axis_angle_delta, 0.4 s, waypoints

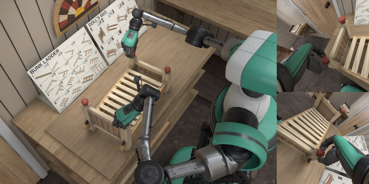R 591 -304 213, 0 0 -100, 11 99 0, 30, tips 15 21 125, 24 66 126, 6 65 125, -10 40 66, -22 40 59. L 448 147 278, 1 1 -100, -77 -64 -1, 30, tips 15 -21 124, 24 -66 125, 6 -67 125, -10 -40 66, -21 -39 59. Base. Camera 184 659 1320, 21 -54 -82, -93 -36 0

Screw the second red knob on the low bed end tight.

right position: 0.0 -0.1 -0.2; rotation: 0.00 0.00 -1.00 7.6; gripper: 1.1; thumb: 0.1 1.5 -0.3; index: -0.1 -0.9 -0.2; middle: -0.1 -0.6 -0.3; ring: 0.0 0.0 -0.3; little: 0.1 0.0 -0.3
left position: 0.0 -0.1 -0.1; rotation: 0.00 0.01 -1.00 7.6; gripper: 1.1; thumb: 0.1 -2.1 -0.5; index: -0.1 0.9 -0.3; middle: 0.0 1.0 -0.4; ring: 0.0 0.0 -0.4; little: 0.0 0.0 -0.3
base: 0.0 0.0 0.0
